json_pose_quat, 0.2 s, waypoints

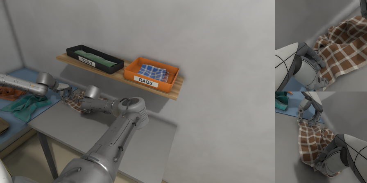R 687 163 38, 2 2 -100, 71 70 2, 0, tips 17 44 134, 25 55 136, 6 56 137, -11 51 132. L 711 362 17, 3 -2 -100, -99 16 -3, 29, tips 15 -28 134, 25 -72 136, 6 -73 135, -12 -73 132. Base. Camera 62 -352 752, 78 25 -57, 38 -91 13
{"right": {"position": [0.687, 0.163, 0.038], "rotation": [0.004, 0.388, 0.922, 0.011], "gripper": 0.000, "thumb": [0.017, 0.044, 0.134], "index": [0.025, 0.055, 0.136], "middle": [0.006, 0.056, 0.137], "ring": [-0.011, 0.051, 0.132]}, "left": {"position": [0.711, 0.362, 0.017], "rotation": [0.003, -0.648, 0.762, -0.018], "gripper": 0.029, "thumb": [0.015, -0.028, 0.134], "index": [0.025, -0.072, 0.136], "middle": [0.006, -0.073, 0.135], "ring": [-0.012, -0.073, 0.132]}, "base": [0.000, 0.000, 0.000]}

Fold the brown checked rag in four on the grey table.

{"right": {"position": [0.688, 0.163, 0.038], "thumb": [0.020, 0.066, 0.125], "index": [0.022, 0.042, 0.130], "middle": [0.006, 0.047, 0.132]}, "left": {"position": [0.709, 0.363, 0.012], "rotation": [0.004, -0.648, 0.762, -0.021], "gripper": 0.022, "thumb": [0.015, -0.031, 0.134], "index": [0.025, -0.069, 0.136], "middle": [0.006, -0.070, 0.135], "ring": [-0.012, -0.069, 0.132]}}
